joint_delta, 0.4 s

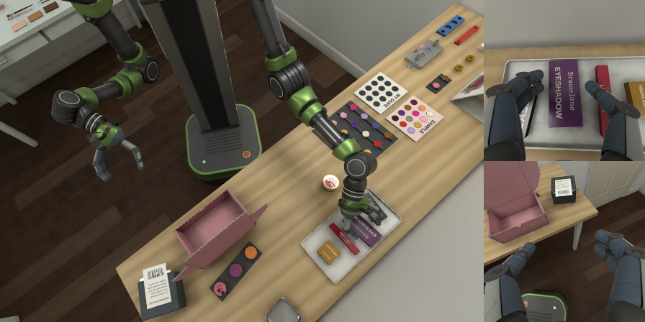R joints 28 -12 138 62 -102 62, 470 -249 219, 76 11 -64, 14 -99 0, 92, tips 0 -55 146, 12 54 146, -12 54 146. L joints 25 30 59 41 -58 60, 744 479 44, 56 37 -74, 44 -89 -12, 63, tips 0 41 145, 12 -39 146, -12 -39 146. Torso joints 609. Base. Camera 821 146 941, -40 -3 -92, 15 98 -10

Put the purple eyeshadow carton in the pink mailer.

R500500500500500500499t500500500i500500500m500500500 L501508468513514476501t500500500i500500500m500500500 B500500500
